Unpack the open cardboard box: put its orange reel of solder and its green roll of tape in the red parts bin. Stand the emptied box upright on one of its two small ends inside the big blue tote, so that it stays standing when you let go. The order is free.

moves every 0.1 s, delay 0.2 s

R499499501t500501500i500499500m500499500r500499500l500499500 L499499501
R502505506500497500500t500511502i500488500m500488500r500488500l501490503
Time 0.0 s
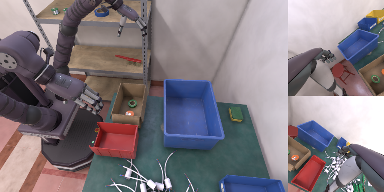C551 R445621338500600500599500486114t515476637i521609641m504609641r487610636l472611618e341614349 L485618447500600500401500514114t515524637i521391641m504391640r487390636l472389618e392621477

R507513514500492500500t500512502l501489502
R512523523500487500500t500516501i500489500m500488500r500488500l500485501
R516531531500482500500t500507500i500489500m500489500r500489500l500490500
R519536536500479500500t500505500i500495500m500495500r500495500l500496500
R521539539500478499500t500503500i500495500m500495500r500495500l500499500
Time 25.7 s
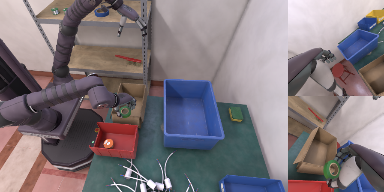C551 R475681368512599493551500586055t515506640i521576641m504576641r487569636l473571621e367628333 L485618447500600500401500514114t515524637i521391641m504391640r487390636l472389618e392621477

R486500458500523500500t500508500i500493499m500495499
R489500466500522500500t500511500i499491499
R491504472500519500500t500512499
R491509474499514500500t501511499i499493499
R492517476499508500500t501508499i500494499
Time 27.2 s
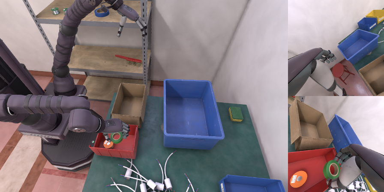C551 R466690339507599488585501553055t515506640i521576641m504575641r487569636l473571621e351621337 L485618447500600500401500514114t515524637i521391641m504391640r487390636l472389618e392621477

R499518501t500503499i500496499
R499533501t499502499
R500545501m500497499
R500551501t500506500i499494499m500496499
R499552501t500511500i499492499m500495499
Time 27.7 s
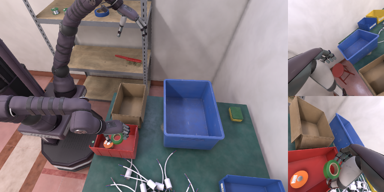C551 R466696339507599488585501553055t515506640i521576641m504575641r487569636l473571621e352621336 L485618447500600500401500514114t515524637i521391641m504391640r487390636l472389618e392621477

R499548501501500499500t500512499
R499543501
R499537500t500509499i500494499
R499531501t500506500i500494499m501496499
R499525500t500504499i500495499
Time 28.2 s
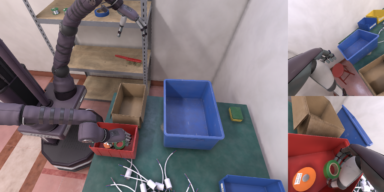C551 R466717339507599489585500553054t515506640i521576641m504575641r487569636l473571621e357625332 L485618447500600500401500514114t515524637i521391641m504391640r487390636l472389618e392621477

R499519501t500503499i500496499m500497499
R499513500t500502499
Rt500503500i499495499
Rt500508500i499493499m500496499
Rt500512499i499492499m501496499
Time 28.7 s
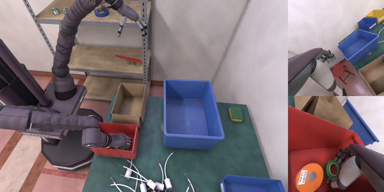C551 R466728339508599489585500553055t515506640i521576641m504575641r487569636l473571621e361628330 L485618447500600500401500514114t515524637i521391641m504391640r487390636l472389618e392621477

Ri500493499
Rt500510499i500494499
R499499500500500500500t500508499m500496499
hold
hold
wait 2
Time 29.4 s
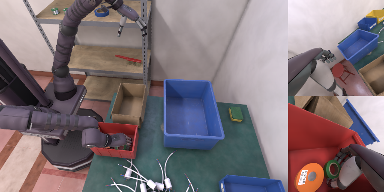C551 R466728339508599489585499553054t515506640i521576641m504575640r487569636l473571621e361628330 L485618447500600500401500514114t515524637i521391641m504391640r487390636l472389618e392621477

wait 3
Rt500507499i500494499
Rt500503500i500497500m500498500
Rt500499500i500501500m500501500
Rt500498500i500502500m500502500r500503500l500503500
Rt500496500i500504500m500504500r500505500l500505500
Rt500491499i500510500m500510500r500513500l500516500
Rt500493499i500507500m500508500r500514500
Rt500497500r500511500l500510500
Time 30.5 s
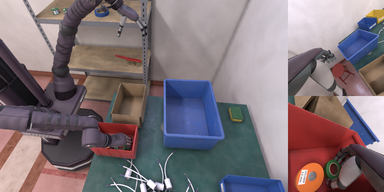C551 R466728339508599489585499553060t515503640i522579641m504577641r487572636l473574621e361628330 L485618447500600500401500514114t515524637i521391641m504391640r487390636l472389618e392621477

Rt500501500
R499491501
R499479501i499500500
R499463501
R500450500
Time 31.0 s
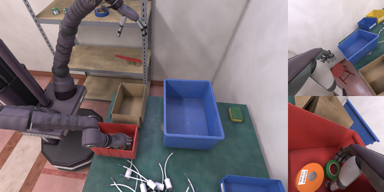C551 R466728339508599489585499553072t515498640i522586641m504585640r487586636l473589621e361627330 L485618447500600500401500514114t515524637i521391641m504391640r487390636l472389618e392621477

R500441500
R500436501
R500435506499499501500
R502436513499498502500
R504445525498493503500
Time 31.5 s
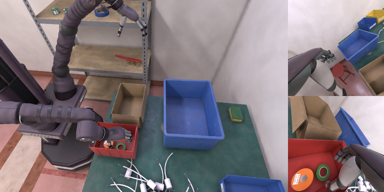C551 R466708339508599489585499553072t515498639i521586641m504585640r487586636l473589621e354623334 L485618447500600500401500514114t515524637i521391641m504391640r487390636l472389618e392621477

R507458535497488504500
R508472543496485505500
R509482544496485505500
R508489542496486505500
R506492537497487504500
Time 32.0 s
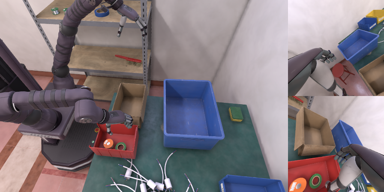C551 R469687349505599486578505562072t515498639i521586641m504585640r487586636l473589621e356621337 L485618447500600500401500514114t515524637i521391641m504391640r487390636l472389618e392621477

R504495528498491503500
R502496516499495502500
hold
hold
hold
